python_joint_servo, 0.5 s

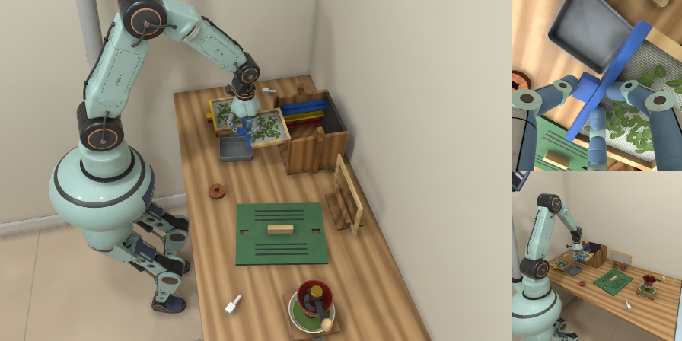R joints -20 17 116 -5 41 12, 384 147 147, -1 -1 -100, 98 20 -2, 29, tips 0 -30 151, 16 10 146, -16 11 146. Torso joints 269. Base. Camera 436 -863 1164, -1 63 -77, 100 1 -1
arm.servo_j([-0.358, 0.291, 2.016, -0.079, 0.716, 0.216])
arm.gripper.move(0.029)
arm.move_thumb(0.000, -0.030, 0.151)
arm.move_index(0.016, 0.010, 0.146)
arm.move_middle(-0.016, 0.011, 0.146)
torso.move(0.269)
base.move(0.000, 0.000, 0.000)

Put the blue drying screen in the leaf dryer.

arm.servo_j([-0.335, 0.446, 1.745, -0.067, 0.828, 0.181])
arm.gripper.move(0.015)
arm.move_thumb(0.000, -0.012, 0.145)
arm.move_index(0.014, -0.001, 0.143)
arm.move_middle(-0.013, -0.002, 0.143)
